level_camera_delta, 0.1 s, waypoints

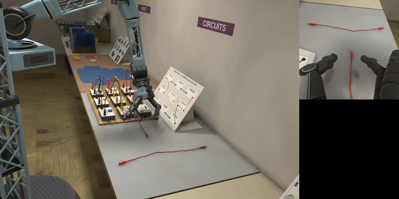R 41 620 1203, 23 71 -67, -93 -3 -36, 70, tips 0 -48 174, 30 123 159, 0 46 177, -30 125 157. Base. Camera 712, 3 39 92, 100 -8 0

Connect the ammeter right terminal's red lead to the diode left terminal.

R485546514477521508499t500500500i500503498m500500500 B500500501
